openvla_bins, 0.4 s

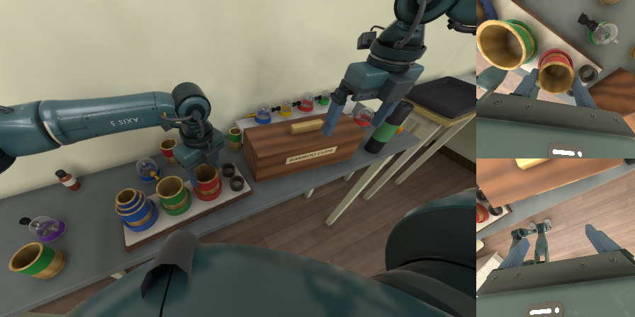R 243 -71 392, 0 68 73, 97 -18 17, 110. L -87 40 497, 0 68 74, 67 -55 50, 66. Base. Camera 492, 0 -68 -74

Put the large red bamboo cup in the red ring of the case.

128 128 128 128 128 128 255 128 128 128 128 128 128 187 128 128 128
